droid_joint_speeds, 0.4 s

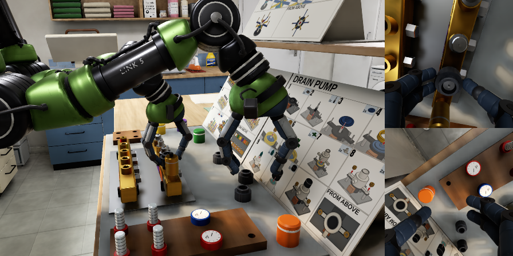R joints 8 18 98 -13 -78 -162, 618 -320 164, 0 0 -100, -88 47 0, 50, tips 0 -34 145, 12 33 147, -12 33 146. L joints -40 14 92 -29 -78 -133, 509 -69 94, -1 -1 -100, 99 13 -1, 36, tips 0 28 145, 12 -26 147, -12 -26 147. Torso joints 736. Base. Camera 404 -755 377, 23 93 -30, 97 -25 -2

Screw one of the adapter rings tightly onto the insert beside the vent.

[0.00, 0.00, 0.00, 0.00, 0.00, 0.00, 0.60, 0.000, 0.000, 0.000, 0.000, 0.000, 0.000, 0.000, 0.000, 0.000, -0.04, 0.23, -0.33, -0.28, -0.70, 1.04, 0.86, 0.000, -0.010, 0.003, 0.000, 0.011, 0.000, 0.000, 0.016, 0.000, 0.000, 0.000, 0.000, 0.000]
